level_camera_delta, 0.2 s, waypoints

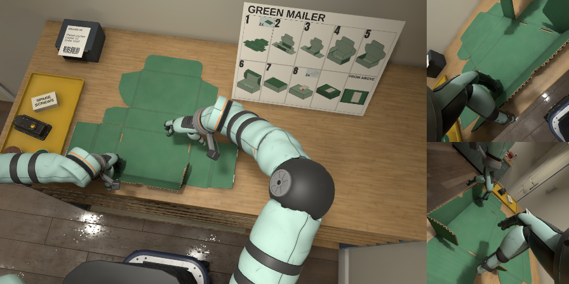R -70 822 316, -1 100 -1, -95 -1 31, 81, tips 13 -11 103, 18 88 105, 3 90 105. L -276 905 230, -5 94 -33, -16 -34 -93, 59, tips 12 -3 105, 18 -75 105, 3 -75 105. Base. Camera 950, 0 94 35, 100 0 0

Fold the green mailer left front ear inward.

R501501501t500500501i500501500m500500499 L499499499500500500487t500495500i500509500m500509500 B500499500
